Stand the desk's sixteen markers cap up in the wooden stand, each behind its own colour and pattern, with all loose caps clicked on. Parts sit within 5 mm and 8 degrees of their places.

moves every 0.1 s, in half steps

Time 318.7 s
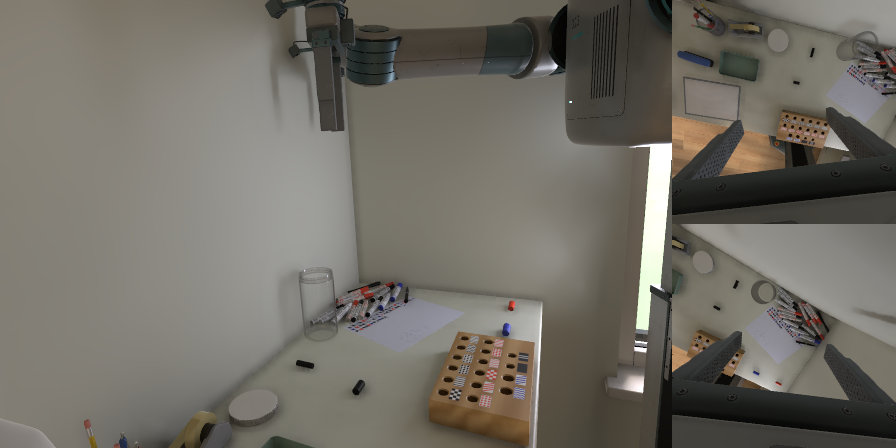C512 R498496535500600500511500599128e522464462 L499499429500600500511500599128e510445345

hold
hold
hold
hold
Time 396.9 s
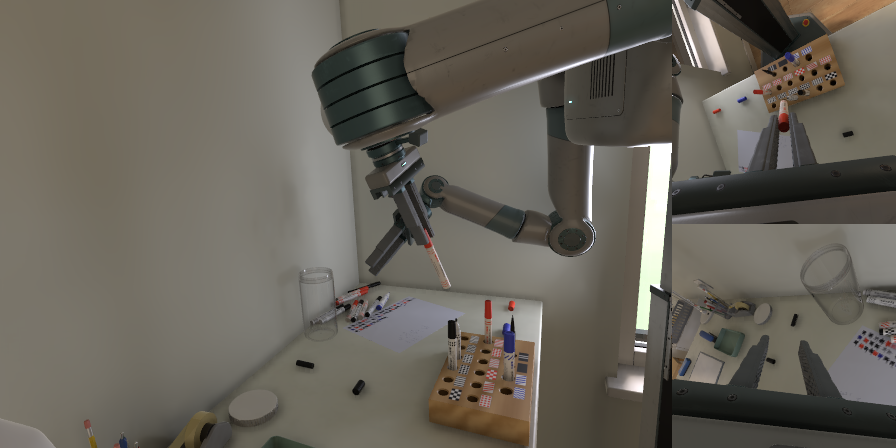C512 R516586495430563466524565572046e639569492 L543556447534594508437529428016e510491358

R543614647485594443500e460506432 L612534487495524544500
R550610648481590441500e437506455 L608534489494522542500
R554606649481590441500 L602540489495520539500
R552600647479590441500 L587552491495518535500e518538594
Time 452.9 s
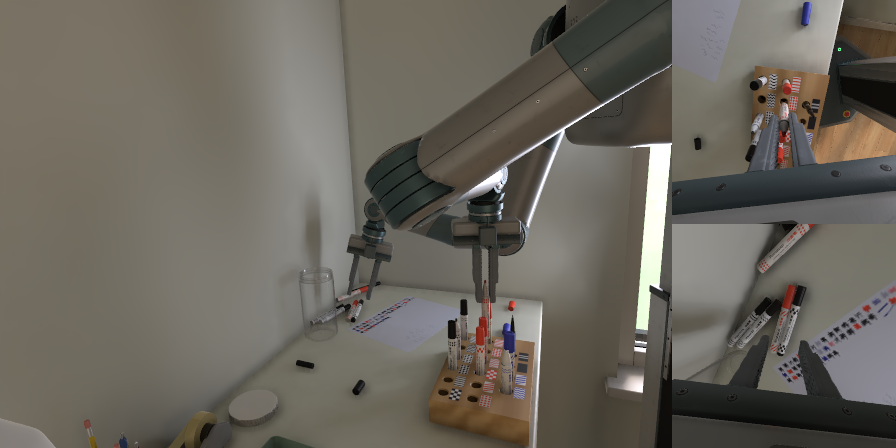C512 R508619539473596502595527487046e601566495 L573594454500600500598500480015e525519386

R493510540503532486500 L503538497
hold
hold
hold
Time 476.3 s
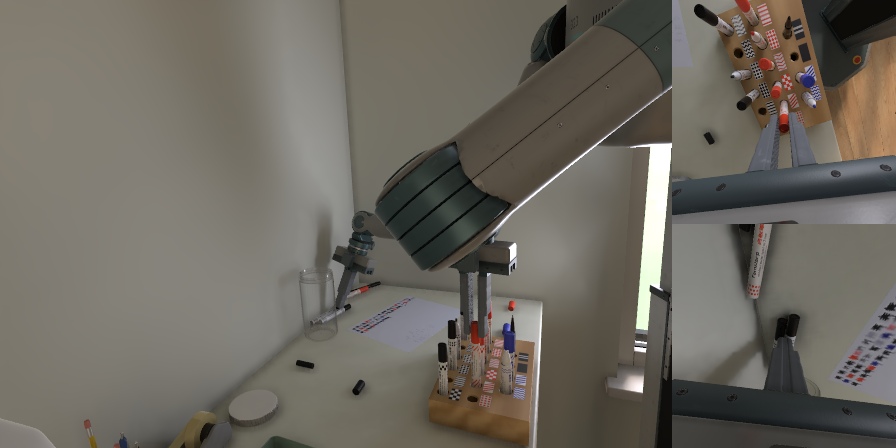C512 R493629545461591488573523436000e584560499 L558596426500600500579500438015e524520349

R524508494 L502552499
R528508495 L502552499
R532508497 L502542499
R533508495
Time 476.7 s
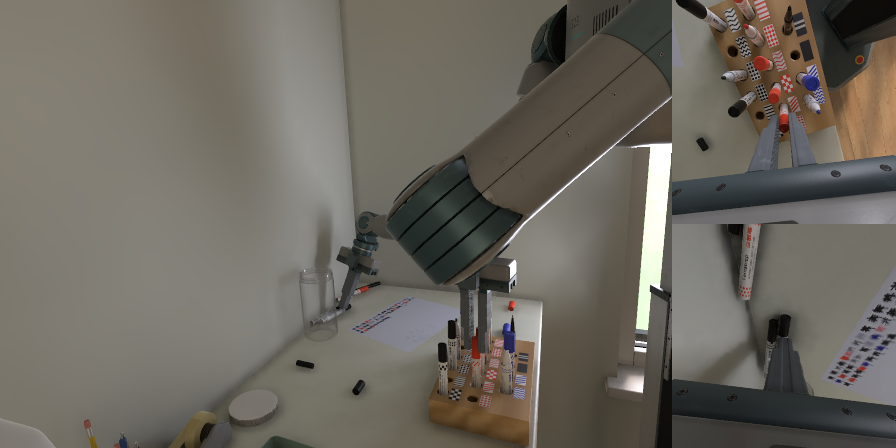C512 R496630544461591488573523436000e587561497 L558604426500600500579500438015e527524348

R532506497
R528496495
R524486494501500497500 L502502499
R512470493509502492500
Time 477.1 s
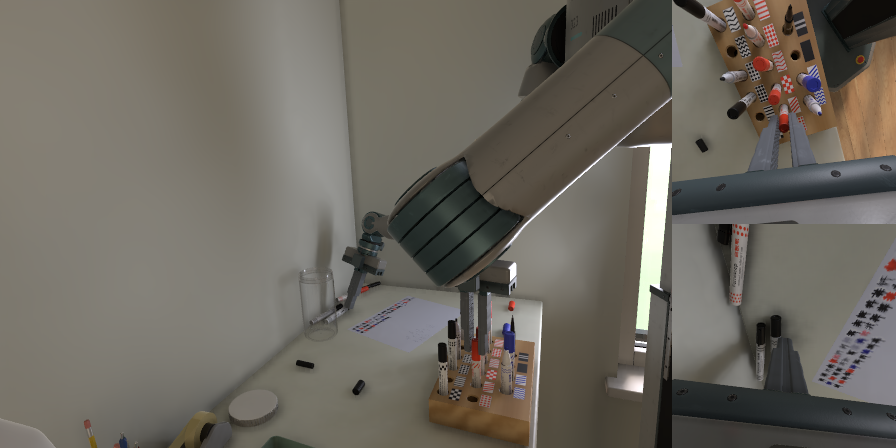C512 R500629543462592488573522436000e590563496 L558605426500600499578500438015e527524348

R501458491517504484500
R493460488527508476500
R488466488532510473500
R490478491526508478500
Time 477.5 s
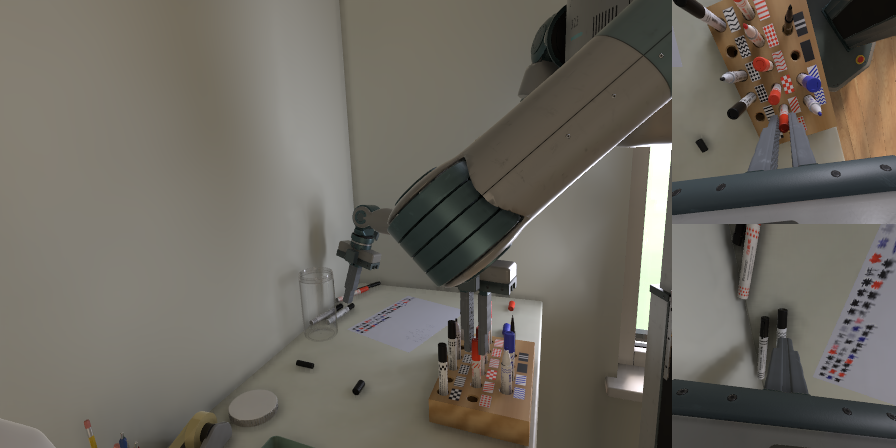C512 R499624542473596502573522436000e588562492 L558605426500600499578500438015e527524349

hold
hold
hold
hold
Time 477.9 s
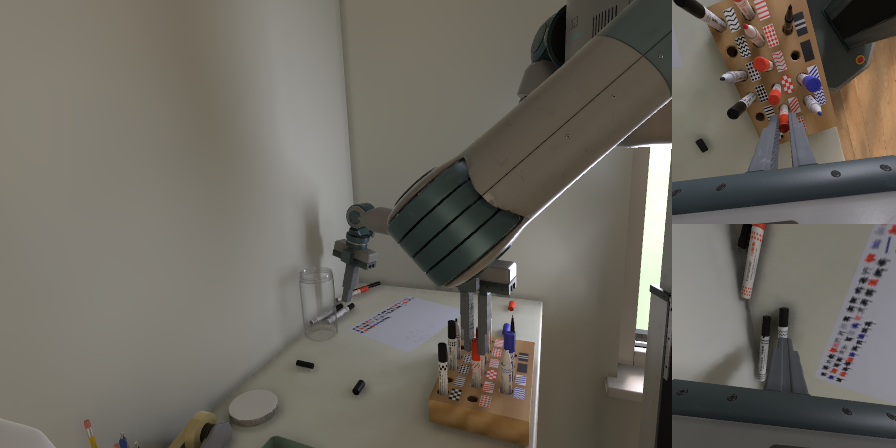C512 R499623542476597507573522436000e585562490 L558605426500600500578500438015e527524348

hold
R497506499495496493524
R494514501490490487500
R490526502487490486500
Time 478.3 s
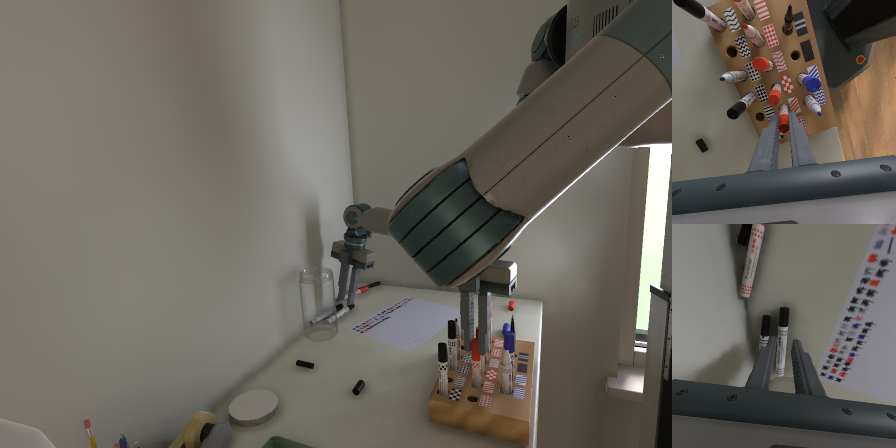C512 R498624542480598503576518437024e583561491 L558605426500600500578500438015e527524349

R490534502490490487500
R492538501
R496536500
R497530499
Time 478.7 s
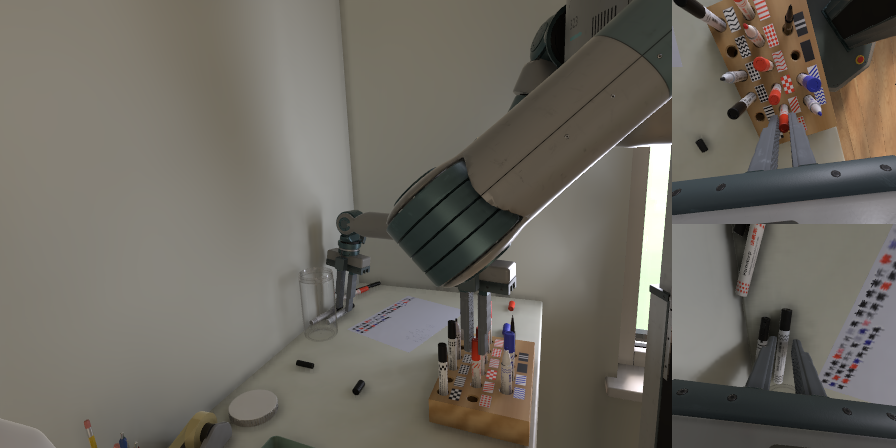C512 R496631542484599499579512439024e579558496 L558605426500600499578500438015e527524349

R499524498
hold
R500506500
hold
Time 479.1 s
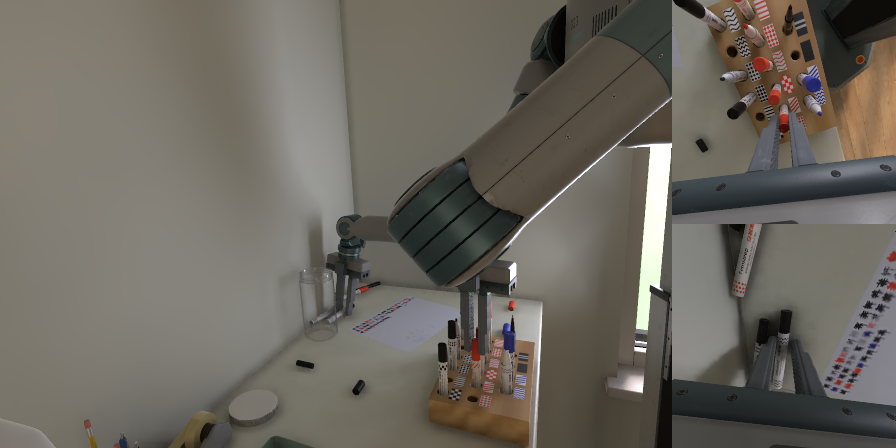C512 R496633542484599499579512439024e578558497 L558605426500600499578500438015e527524349

hold
hold
L502498499
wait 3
R501498497498500501485 L502498499500500500518
hold
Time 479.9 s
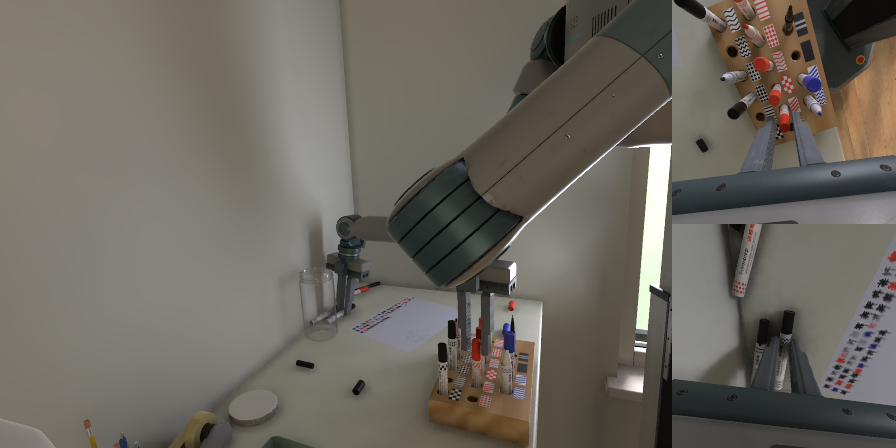C512 R496633542484599499579512439015e578558497 L558605426500600500578500438033e527524348

hold
R502498499
hold
R506486504 L501486497
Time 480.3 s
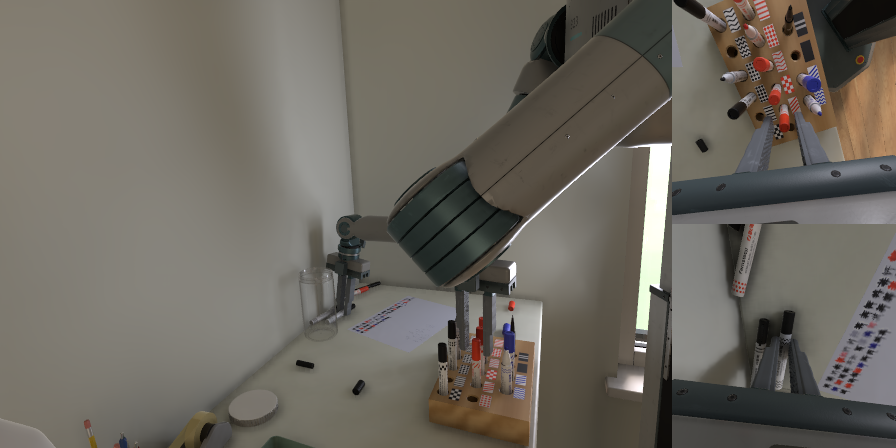C512 R496633542484599499579512439015e578558497 L558605426500600499578500438033e527524349

R512472508500500500504 L499470498
R521448508502494504500 L496448502499494498500
R529428503502484510500 L493432505498484494500
R536418476500460522500 L483436512492468486500
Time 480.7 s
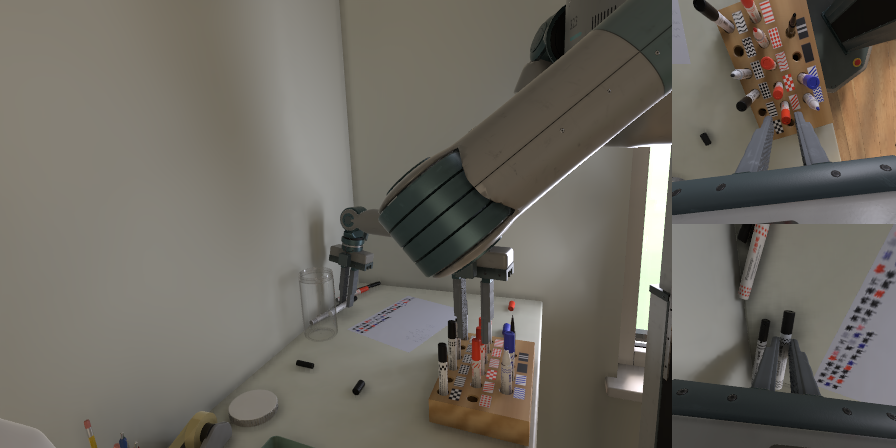C512 R499626543481598499581515443015e581559496 L557597426502600499581498441033e526522349

R536416448501438534500 L475450517489452479500
R536422417502416545500 L466468523484438472500
R537426397500404552500 L462478527482430468500
R537434387500398556500 L461484530481426467500
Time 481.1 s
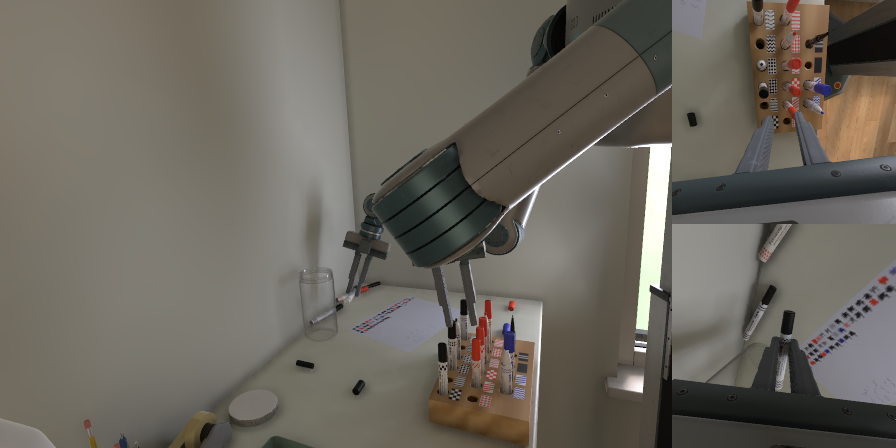C512 R504614532463592488592535480015e597566493 L552592430517598494594481471033e524520351

R539444381500394556500 L459484531483426466500
R540456379499394559500 L458486533483424466500
R543466377499394559500 L458484533482424468500
R546472378499394559500 L458486535482424468500
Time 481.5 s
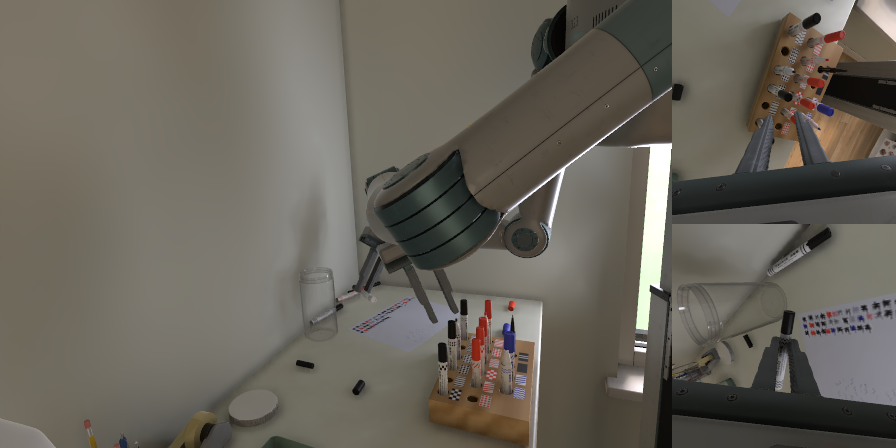C512 R510607514450579463574560529015e615569496 L545590435537593496592463512033e524521353

R551474379499394559500 L457484536482426468500
R553476380499394559500 L457484536481426467500
R557476378499392559500 L455484538481426467500
R561476377500388561500 L454484539482424468500e502504514
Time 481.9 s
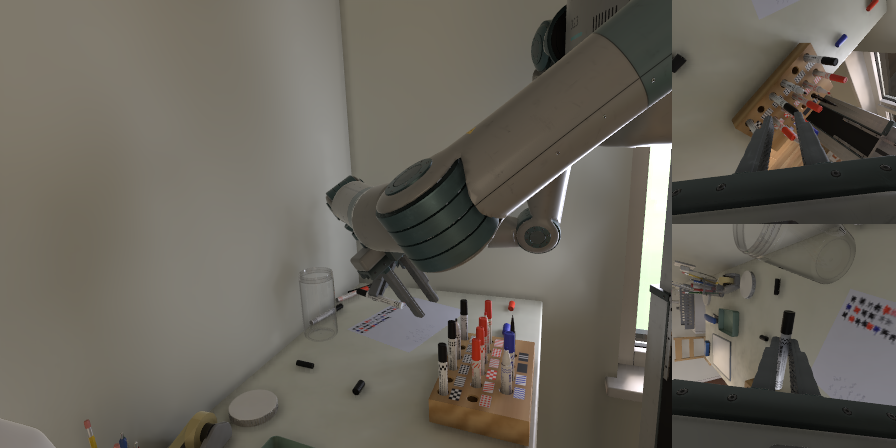C512 R518604495457564437527576559015e624568503 L538588441554584505572452550033e525523356

R564478375501386563500e489490546 L454484539482424468500
R569478375500382565500e472490540 L452484540482424468500
R572480374500380565500e458490533 L452484540484426468500
R571480381499384564500e450484547 L452484540484426468500
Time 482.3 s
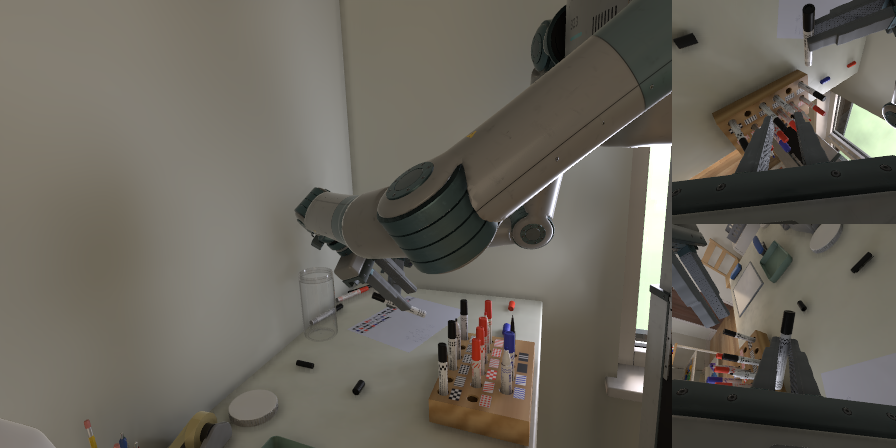C512 R528601476483554418463574556015e623567509 L531585448563575521537448577033e526524357

R569484390499390559500e446480551 L452486540484426468500
R557488415501412548500e452482544 L465496541484436472500
R542492441499438533500e459484537 L485510541488448477500
R525494468500464520500e474490526 L513530540492466486500
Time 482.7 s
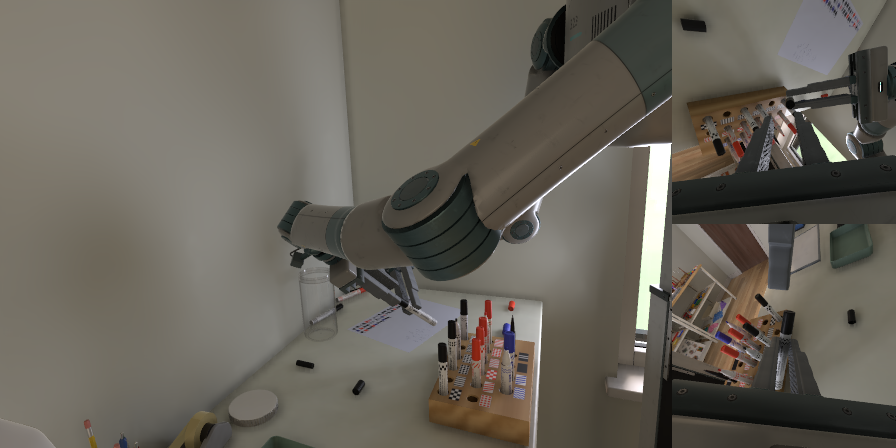C512 R536599463509553416426560530015e616565516 L525585454564568536501452588033e527526358

R513496486 L536546539
L545546533
L541540526
L528526514500498500500
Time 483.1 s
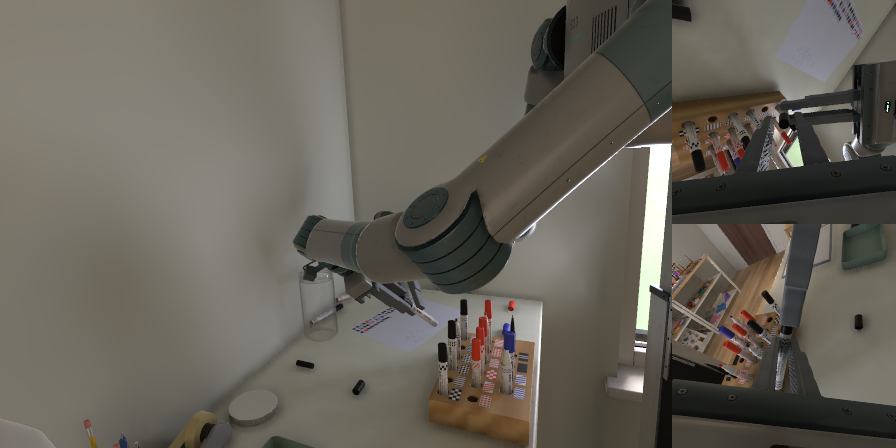C512 R537599462511553416422558526015e615564518 L531592459563567539495453588033e531531360

L516514506
hold
hold
hold
L504498498500500500477
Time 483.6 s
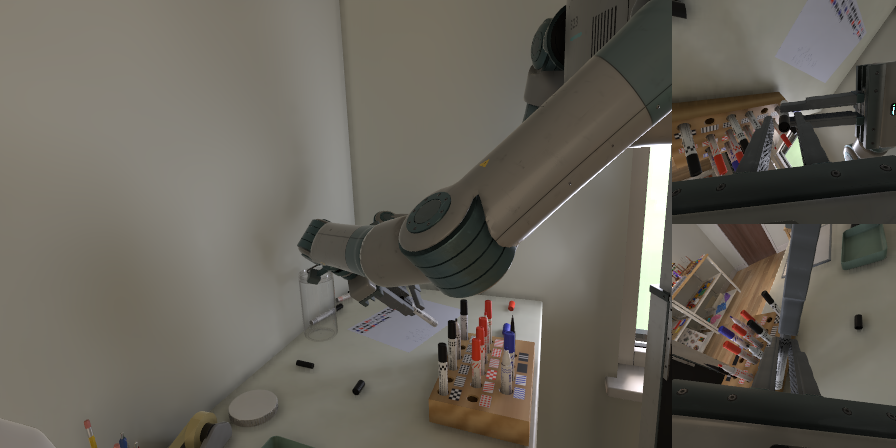C512 R537599462511553416423558526015e615564518 L532594460563567539494454588033e532532361

hold
hold
hold
hold
L502498499500500500494
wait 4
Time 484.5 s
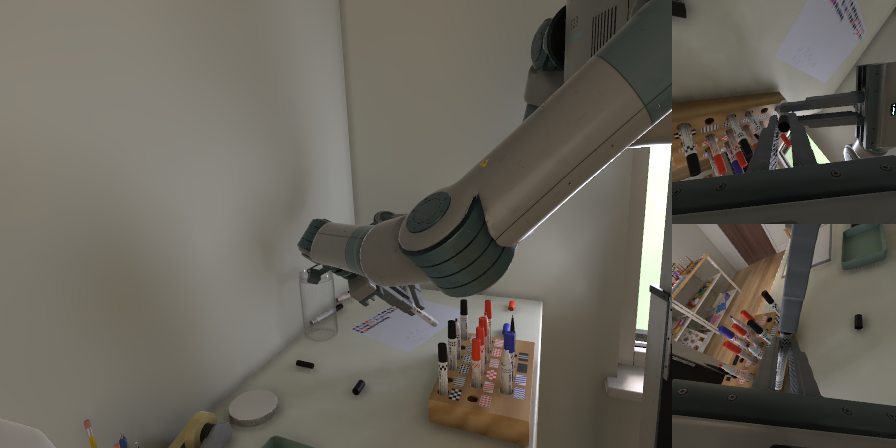C512 R537599462511553416423558526015e615564518 L532593460563567539494454589016e532532361

R501498497500500500531
hold
hold
hold
R502496504 L499496494
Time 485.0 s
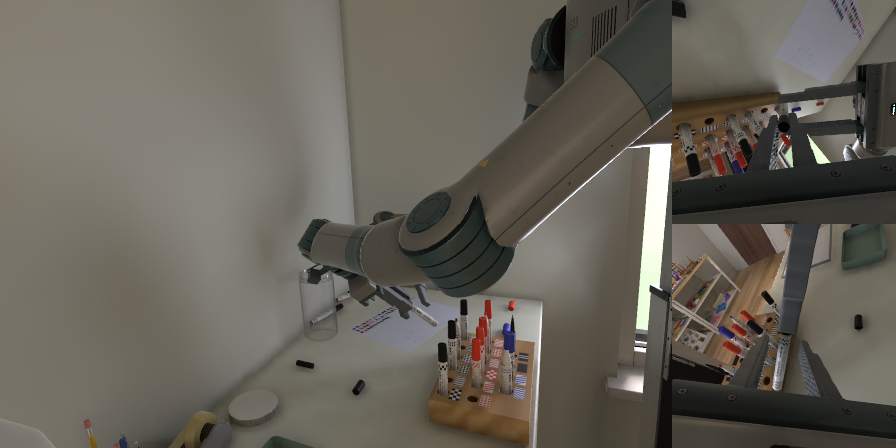C512 R537599462512553416423558526046e614564518 L532594460563567539494454588016e532532361

R499488518 L494488485501500502500
R488480538498508496500 L491478480498500505500
R468474563493526488500 L499468477494500511500
R442478583485550476500 L512460482488500518500
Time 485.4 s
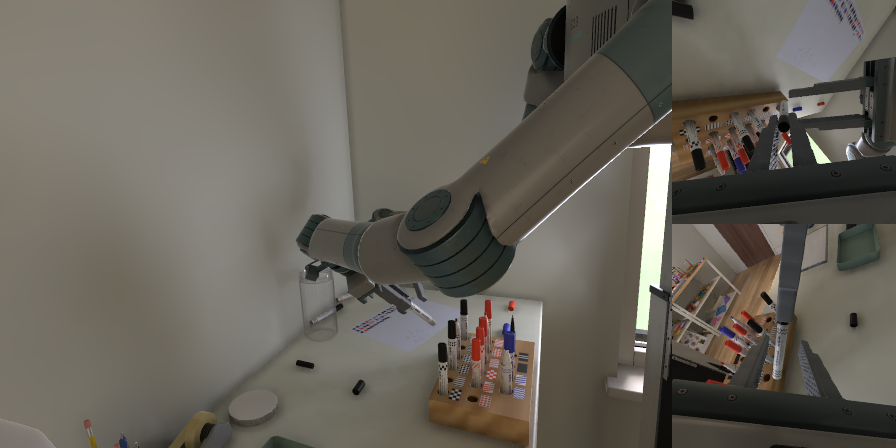C512 R535597466509552415425559528046e614563521 L531591458561569539495454589016e531531358

R414490595476576464500 L530458489484500524500
R396504603472594453500 L546456500482502529500
R387512607467608449500 L554456503481502532500
R393518615468612446500e528516458 L557458506481500532500
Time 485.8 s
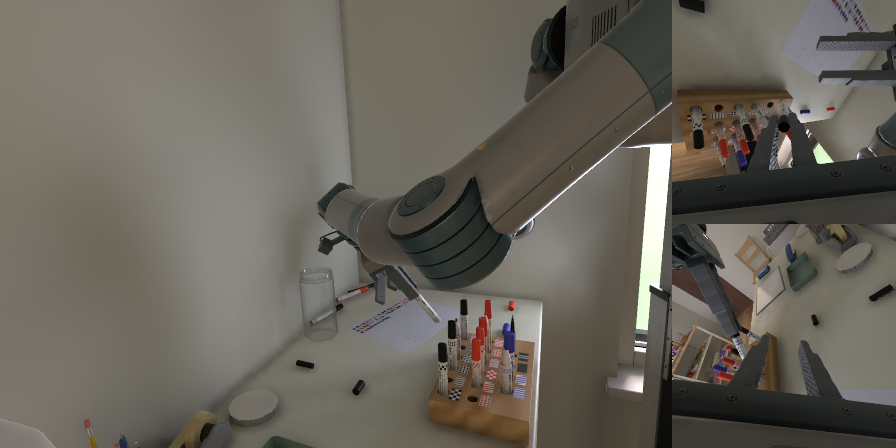C512 R523596480486543411450575544046e616563520 L535586457552579532501461592016e528527355

R414522626473616446500 L557456506481500532500
R443526637477616445500 L557456506479500533500e472462536
R474526648481618445500 L557456506479502533500e471460549
R497528658485618443500 L557456506477500534500e472458562
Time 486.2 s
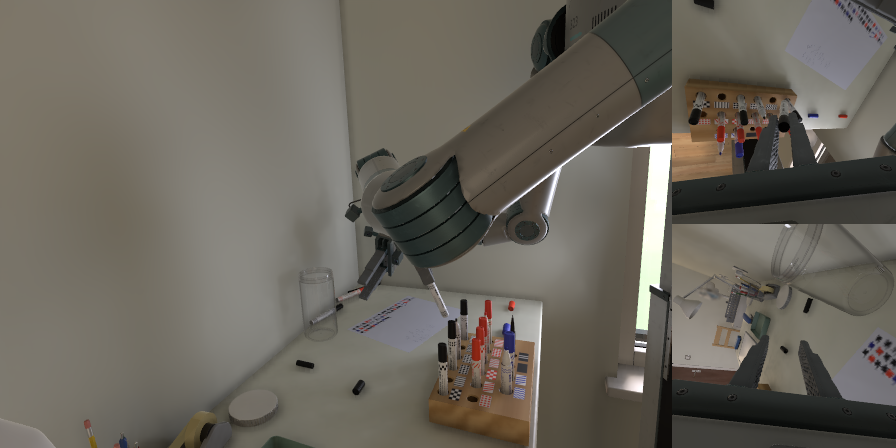C512 R509600502443542429511589544046e625566513 L545579458535591522507474596016e524521359

R512528662487618445500e570516434 L557454506479500533500
R522528664489618444500e543516427 L557454506480500535500
R527528665489618444500e508516423 L554454505480500535500
R531530665489618444500e472514425 L552458504479500533500
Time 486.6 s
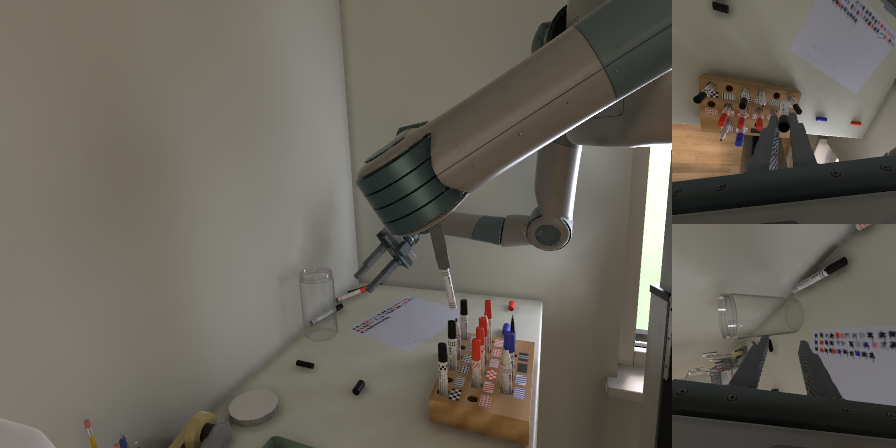C512 R511605527426559467557580516046e633568504 L554572460518598511511487598016e521516371

R533530664490616446500e435512430 L550466505481500532500
R529536661488614446500e402506444 L544490505483500527500
R519544657490606450500 L533532501487500521500
R508550651488598455500 L520572500
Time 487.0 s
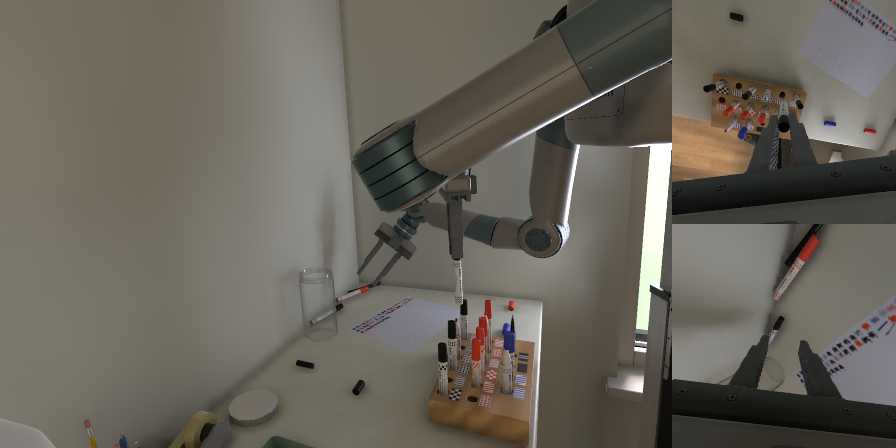C512 R515611552438578504574560471046e622569495 L560569461502600502512498599016e521512385

R494558644489588459500 L510606498
R488556629490578465500 L506614498
R485548604492562471500 L503600497
R490534574493544479500 L505574496
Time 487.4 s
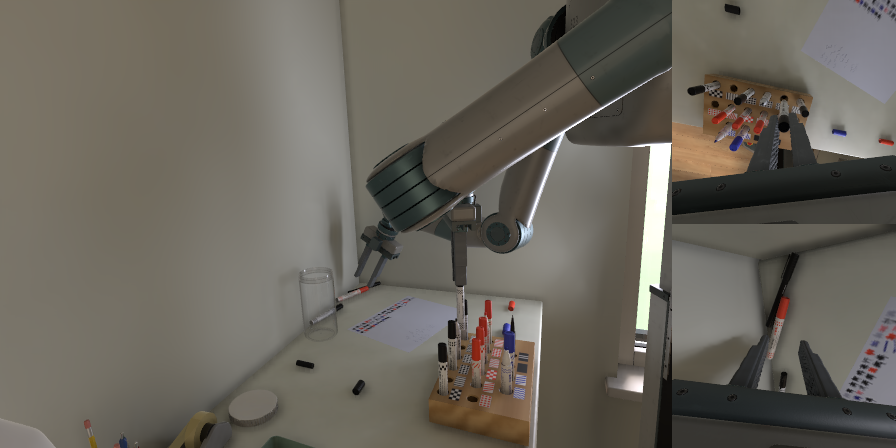C512 R514620573460589520564543437046e601566498 L561586461500600500512500599016e526520384

R495518544497526488500 L506542498
hold
hold
L501500497
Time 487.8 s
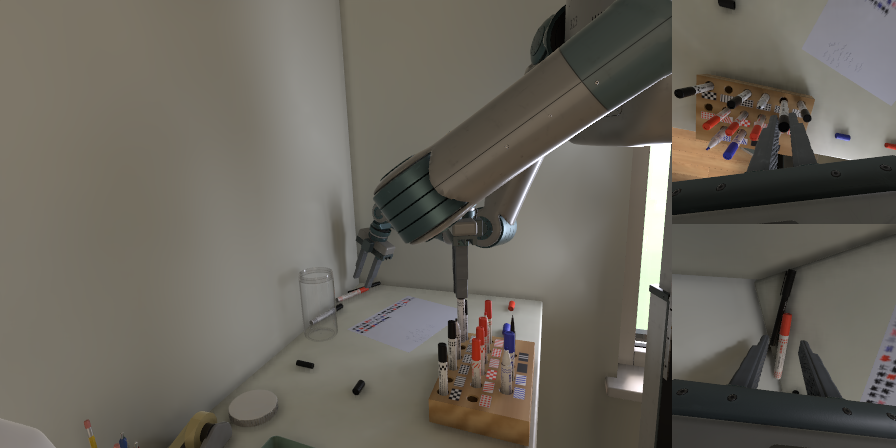C512 R513623579467592523559539429046e594563501 L562591461500600500512500599016e527523383

hold
hold
hold
R500504500500500500475 L501502497
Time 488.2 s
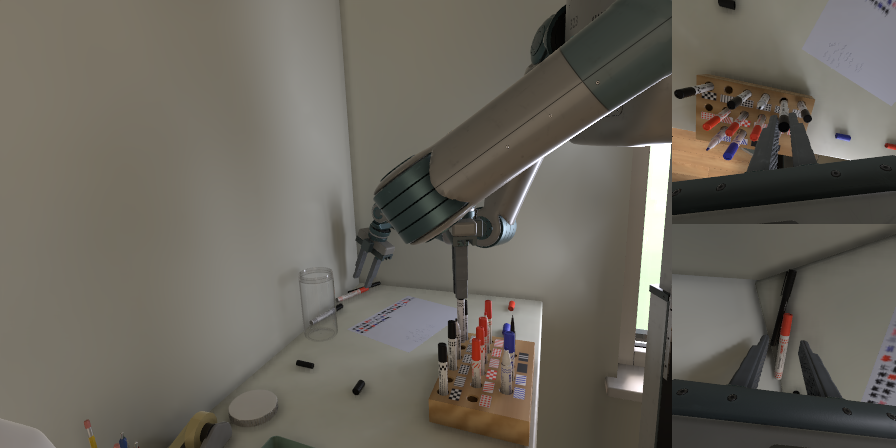C512 R513623579467591523559539429046e594563501 L562591461500600500512500599016e527523383

R496512502 L498506496e496494502
R493520505 L498512496
R492526506 L498516496
R492526506 L501522497
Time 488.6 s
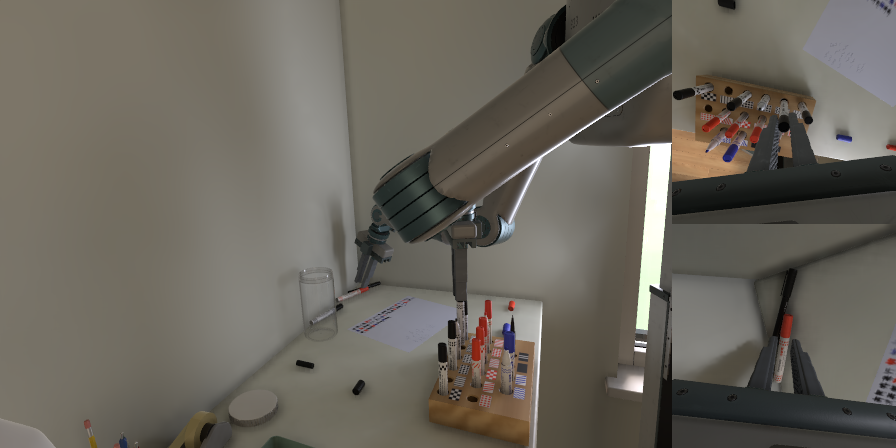C512 R512626579467592523559539429021e593563502 L561593461500600500512500599016e527523383

R491526504 L501528497
R493524503 L501542497
R493520505 L501552497
R495518504 L501556497
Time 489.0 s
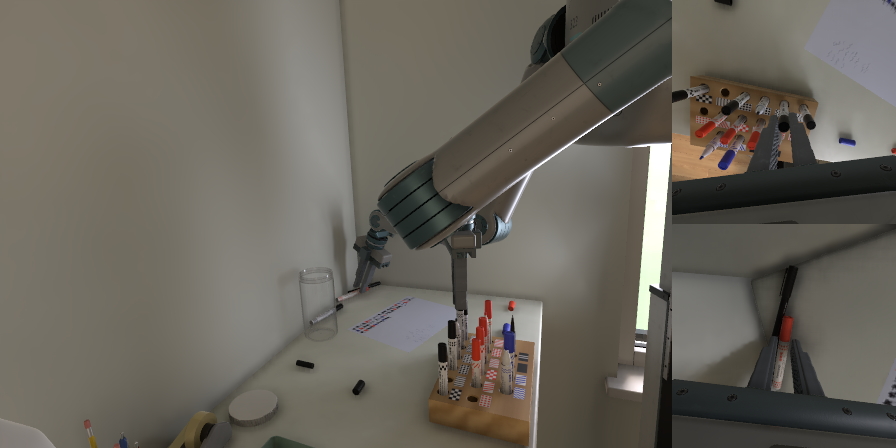C512 R510630580467592523559539429021e592562504 L561599461500600500512500599016e529526382

R495512504 L502548499
L504532498
hold
L501504497
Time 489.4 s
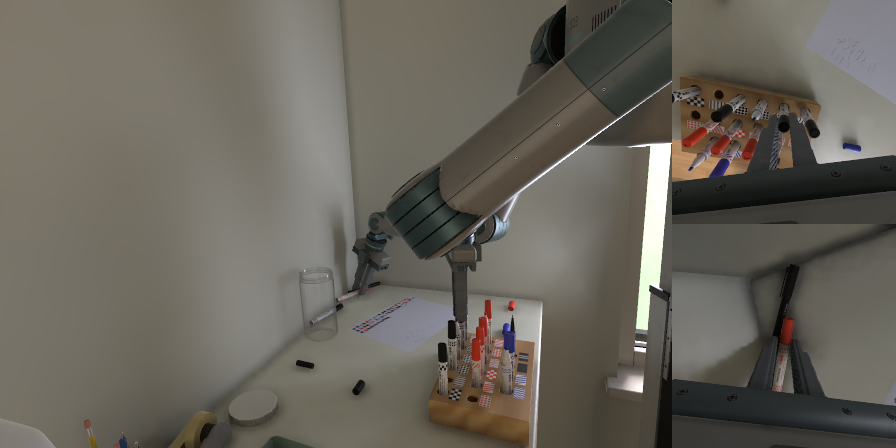C512 R510632581467592523559539429021e591562504 L561605461500600500512500599016e531528382

hold
hold
R501498497500500500489
hold
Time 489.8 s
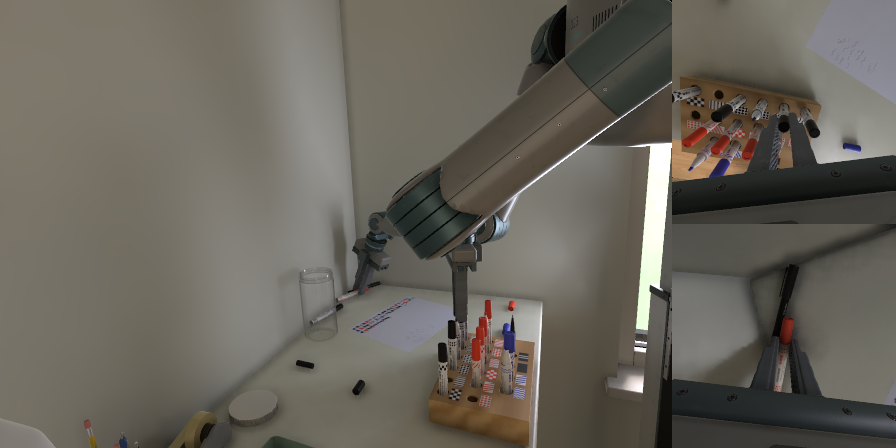C512 R510632581467592523559539429016e591562504 L561605461500600500512500599016e531528382

hold
hold
R504498498
R511496495
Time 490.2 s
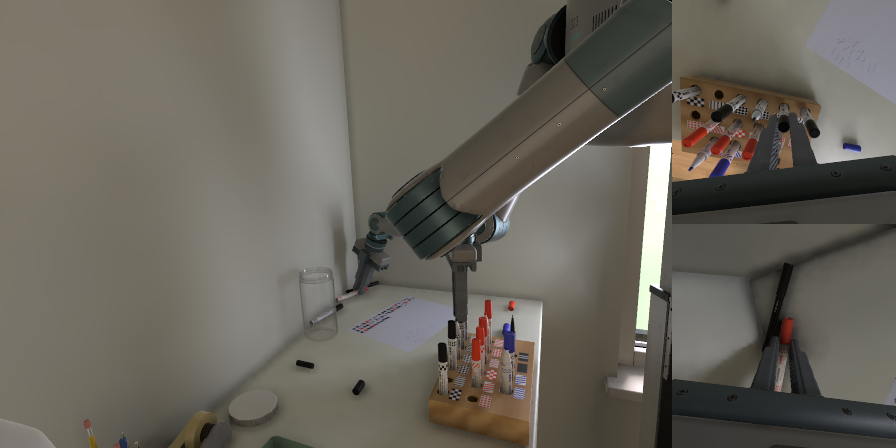C512 R510632581467592523559539429016e591562504 L561605461500600500512500599016e531528382

R522494491
R537494484
R548494480
R555496477
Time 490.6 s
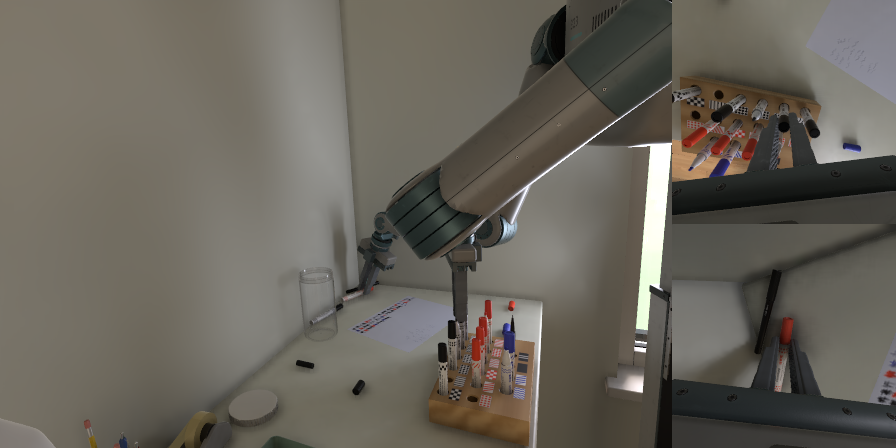C512 R515632579467592523559539429016e595563502 L561605461500600500512500599016e531528382

R552498478
R540500483
R528502488
hold
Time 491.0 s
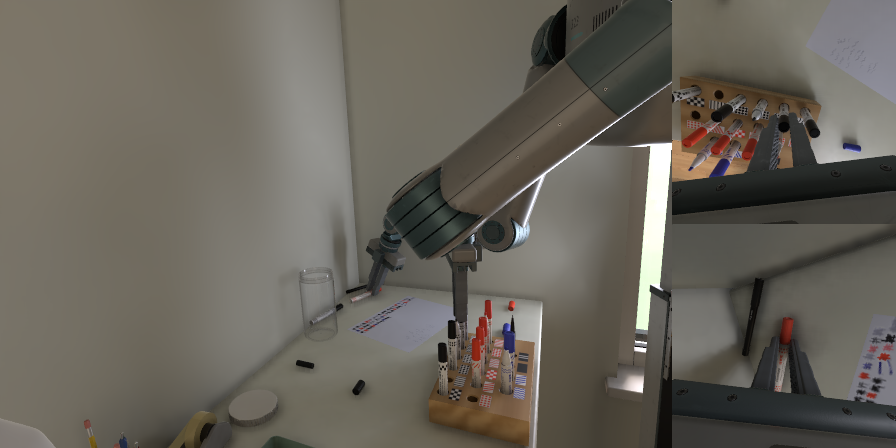C512 R521632577467592523559539429016e600566498 L561605461500600500512500599016e531528382

hold
hold
hold
R503498497500500500510
hold
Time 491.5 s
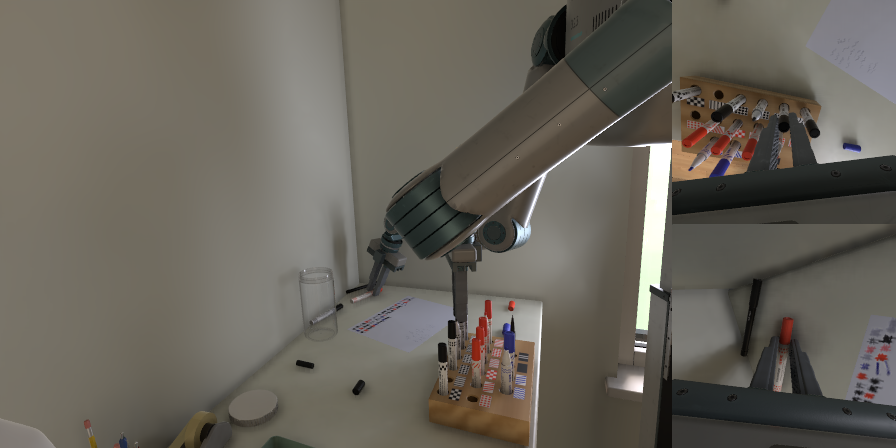C512 R521632577467591523559540429026e601566498 L561605461500600500512500599016e531528382

hold
R503500497
R505496496499500498500e502500506
R506486493
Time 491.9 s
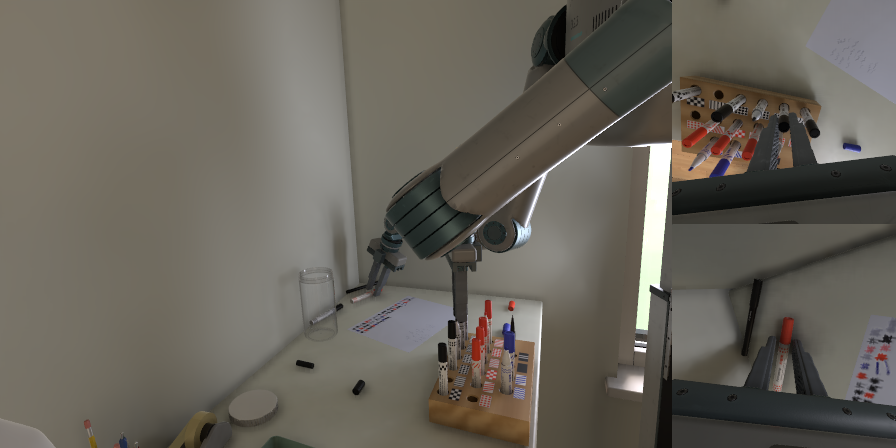C512 R522632576467592523559539429026e601566498 L561605461500600500512500599016e531528382

R501474487495502489500
R490460481487502475500
R476454473478504464500
R469456474476504458500
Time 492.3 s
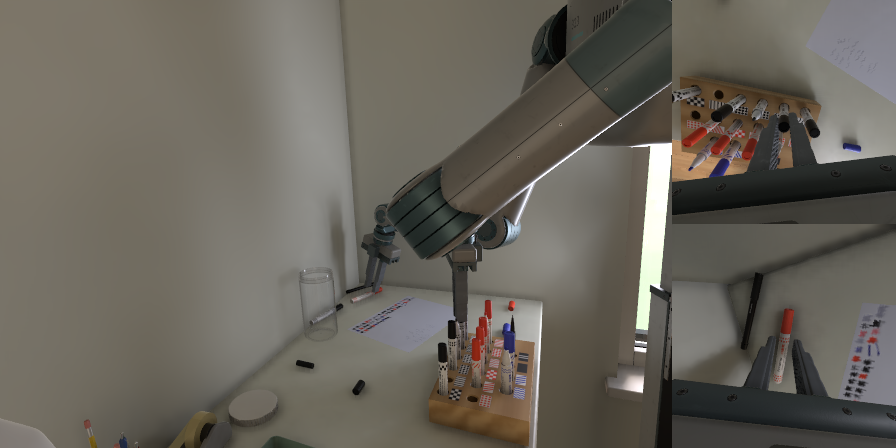C512 R520627573479596517562527426026e596564500 L561605461500600500512500599016e531528382

R474466479478504464500
R486476487485504476500
hold
hold
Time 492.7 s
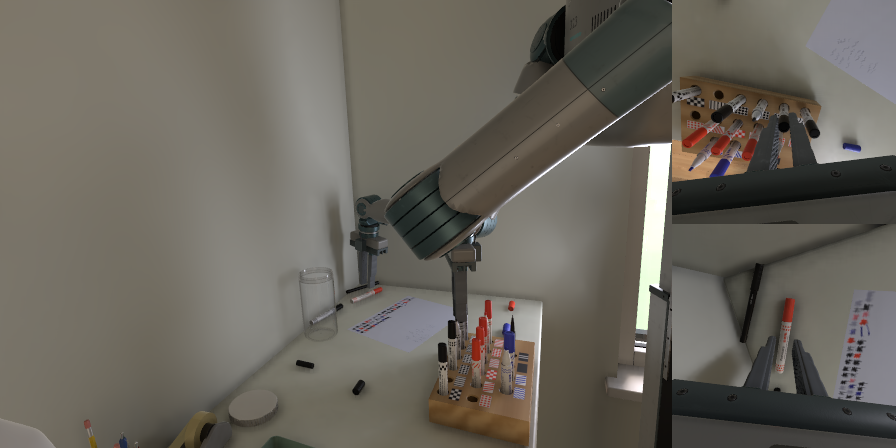C512 R517623571492599509563512423026e584559506 L561605461501600500512500599016e531528382

hold
hold
hold
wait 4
R499508498
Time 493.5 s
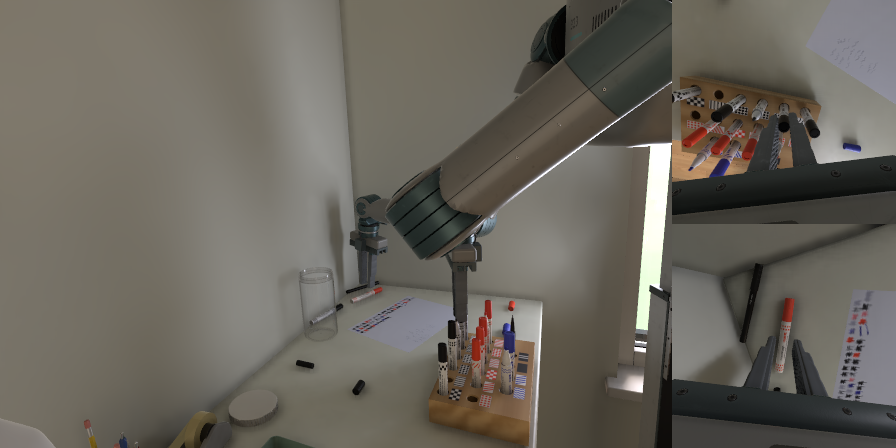C512 R517623571492599509563512423026e584558506 L561605461500600500512500599016e531528382

R497518499
R496528502
R496534502
R497536503
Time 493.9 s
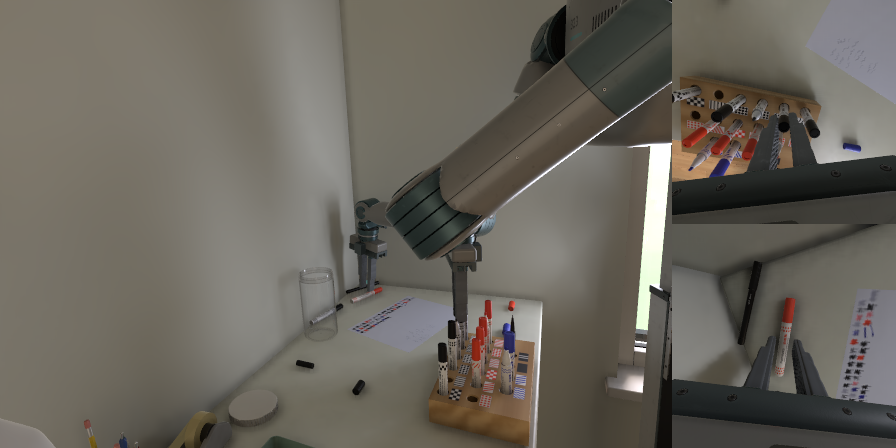C512 R516627572492599509563512423026e583558506 L561605461500600500512500599016e531528382

R498536501
R498528501
R500522500
hold
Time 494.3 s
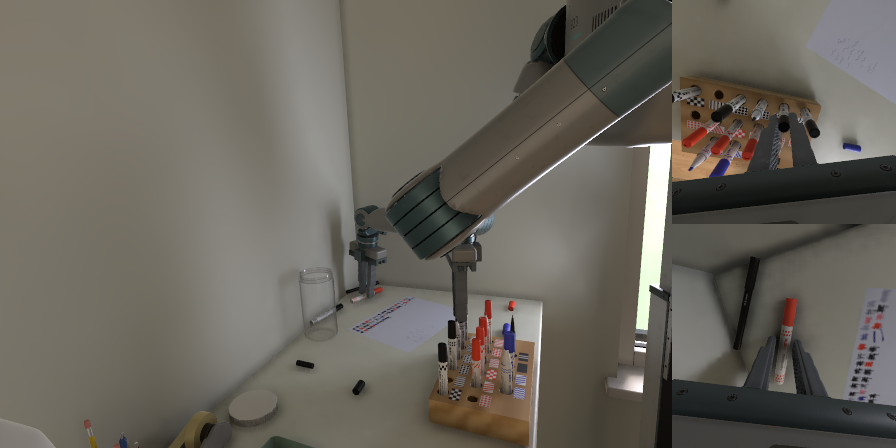C512 R516632572492599509563512423026e583558507 L561605461500600500512500599016e531528382

hold
hold
hold
L501498497
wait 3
